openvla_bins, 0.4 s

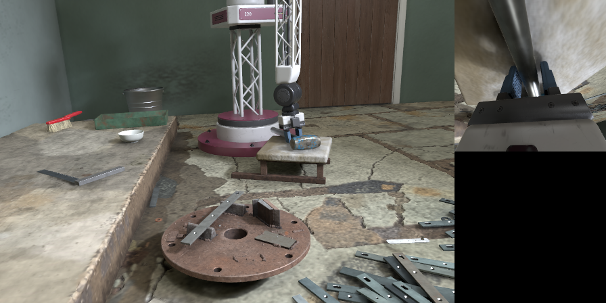R 277 -53 1571, 17 96 21, 96 -21 21, 37. Camera 404, -5 -96 -27

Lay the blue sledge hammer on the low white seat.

126 120 126 128 128 128 123
